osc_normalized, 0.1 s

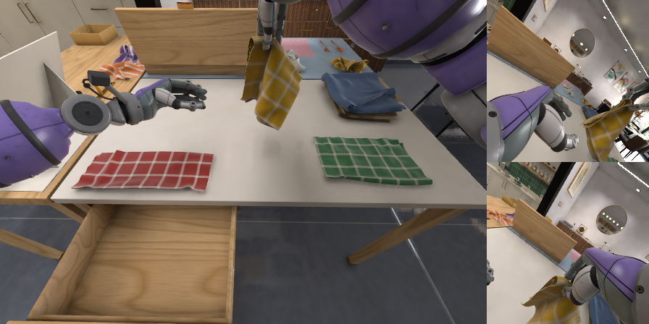R 620 -47 1112, 26 1 -97, 96 5 26, 1, tips 14 42 122, 21 57 125, 4 57 125, -13 53 121. L 586 103 1003, 8 -96 -27, -100 -8 0, 36, tips 15 -23 124, 21 -74 125, 4 -74 125, -13 -73 122. Base. Head 0 50. Camera 179 0 1252, 64 0 -77, 0 -100 0

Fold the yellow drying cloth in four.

[0.000, 0.000, 0.000, 0.000, 0.000, 0.000, 1.00, 0.000, 0.000, 0.000, 0.000, 0.000, 0.000, 0.000, 0.000, 0.000, 0.000, 0.000, 0.000, 0.001, 0.003, -0.003, -0.011, -0.003, 0.031, 0.26, 0.000, 0.010, -0.002, 0.000, 0.000, 0.000, 0.000, 0.010, 0.000, 0.000, 0.000, 0.000, 0.000, 0.000, 0.000, 0.000, 0.000]
